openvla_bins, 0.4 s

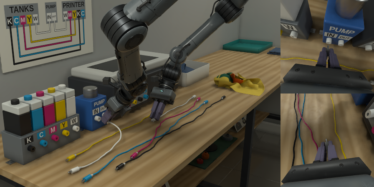R 61 96 1525, -36 89 -27, -82 -17 54, 12. L -127 95 1387, -53 62 59, 58 -25 78, 12. Base. Camera 570, 0 -95 -30

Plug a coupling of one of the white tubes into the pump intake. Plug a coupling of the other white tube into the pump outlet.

128 128 128 128 128 128 0 120 125 134 128 128 128 0 128 128 128
